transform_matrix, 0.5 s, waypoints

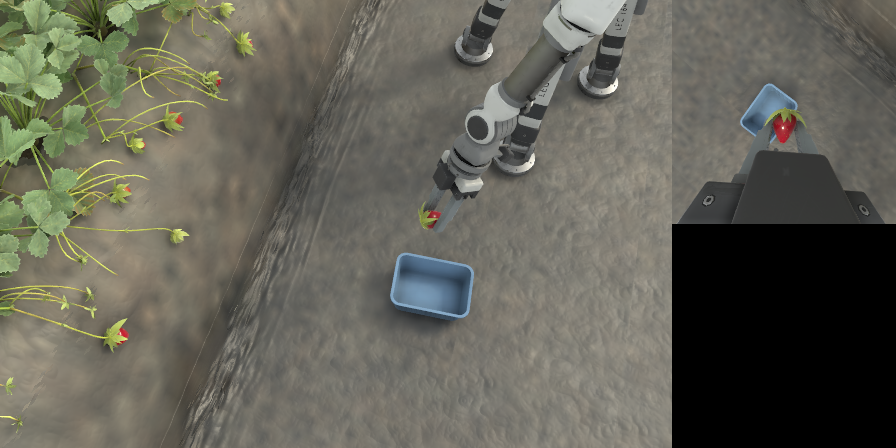R 520 -138 230, 24 -16 -96, -79 -60 -9, 32. Camera 1205 -158 1378, -47 -11 -88, -30 95 4
matrix: 0.564 -0.792 0.236 0.520 -0.781 -0.604 -0.161 -0.138 0.270 -0.094 -0.958 0.230; gripper: 0.032

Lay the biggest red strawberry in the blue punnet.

matrix: 0.547 -0.782 0.297 0.533 -0.804 -0.590 -0.073 -0.069 0.233 -0.199 -0.952 0.117; gripper: 0.030
